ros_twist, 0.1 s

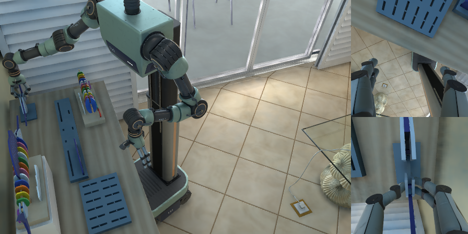R 469 -594 114, 6 4 -100, 94 -33 5, 11, tips 0 -14 144, 12 14 146, -12 14 146. L 260 258 220, 0 0 -100, 0 -100 0, 126, tips 0 75 145, 12 -74 147, -12 -74 147. Base. Camera 737 1011 1375, -48 -51 -72, -75 66 3

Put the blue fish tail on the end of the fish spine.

right_twist: {linear: {x: 0.001, y: -0.001, z: 0.130}, angular: {x: 0.00, y: 0.00, z: 0.00}}
right_gripper: {position: 0.000}
right_thumb: {thumb_x: 0.000, thumb_y: 0.000, thumb_z: 0.000}
right_index: {index_x: 0.000, index_y: 0.000, index_z: 0.000}
right_middle: {middle_x: 0.000, middle_y: 0.000, middle_z: 0.000}
left_twist: {linear: {x: 0.000, y: 0.000, z: 0.000}, angular: {x: 0.00, y: 0.00, z: 0.00}}
left_gripper: {position: 0.126}
left_thumb: {thumb_x: 0.000, thumb_y: 0.000, thumb_z: 0.000}
left_index: {index_x: 0.000, index_y: 0.000, index_z: 0.000}
left_middle: {middle_x: 0.000, middle_y: 0.000, middle_z: 0.000}
cmd_vel: {linear: {x: 0.000, y: 0.000}, angular: {z: 0.00}}
